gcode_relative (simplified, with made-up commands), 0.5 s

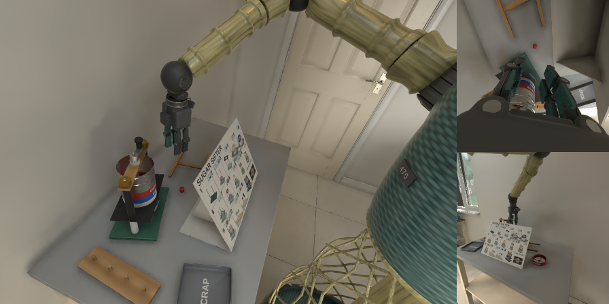R 756 -156 251, 1 1 -100, -87 50 0, 39. Base. Camera 488 408 720, 12 -78 -61, -96 -26 14

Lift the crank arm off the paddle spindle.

G91 G1 X50.1 Y79.0 Z83.0 A-0.3 B-0.6 C32.8 S38.6
